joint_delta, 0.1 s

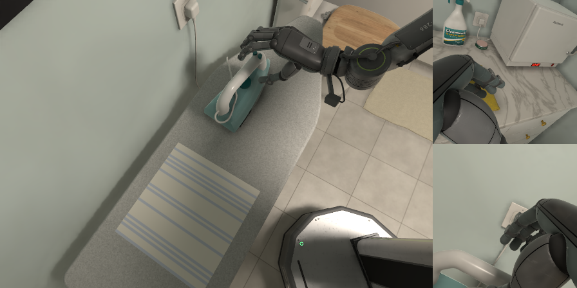R joints -40 54 122 -45 -50 115, 358 -659 1049, 60 -31 -74, 50 -58 65, 64, tips 18 15 148, 25 96 149, 5 97 149, -15 97 145, -33 100 130. L joints 11 34 110 35 -57 73, 676 347 1102, 45 -68 -58, -80 -59 7, 114, tips 18 13 147, 25 -124 148, 5 -124 149, -15 -125 145, -33 -123 122. Torso joints 925. Camera 515 -291 1577, -3 -34 -94, -97 22 -4

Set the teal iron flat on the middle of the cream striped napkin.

R505491492493510499498t500503500i500498500m500498500r500498500l500498500
